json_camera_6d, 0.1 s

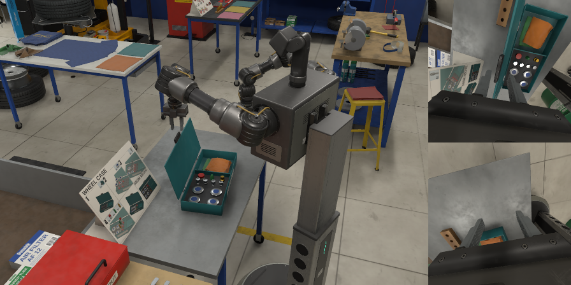R 180 -105 2278, 2 84 54, 95 15 -27, 70. L -179 -73 1960, 2 84 54, 98 10 -19, 35. Base. Camera 2168, -2 -84 -54
{"right": {"position": [0.180, -0.105, 2.278], "rotation": [0.312, -0.515, 0.798, 0.950, 0.155, -0.271], "gripper": 0.070}, "left": {"position": [-0.179, -0.073, 1.960], "rotation": [0.217, -0.532, 0.819, 0.976, 0.102, -0.192], "gripper": 0.035}, "base": [0.000, 0.000, 0.000]}

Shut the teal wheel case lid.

{"right": {"position": [0.180, -0.104, 2.279], "rotation": [0.312, -0.515, 0.798, 0.950, 0.154, -0.272], "gripper": 0.070}, "left": {"position": [-0.180, -0.070, 1.961], "rotation": [0.217, -0.531, 0.819, 0.976, 0.103, -0.192], "gripper": 0.035}, "base": [0.000, 0.000, -0.001]}
